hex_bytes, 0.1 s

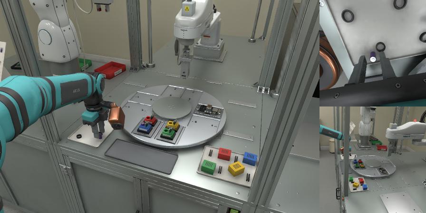R -249 613 759, 0 100 0, 36 0 93, 28. Base. Camera 647, 0 54 84, 100 0 0

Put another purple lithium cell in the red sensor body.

800800800800800800FEE800800800
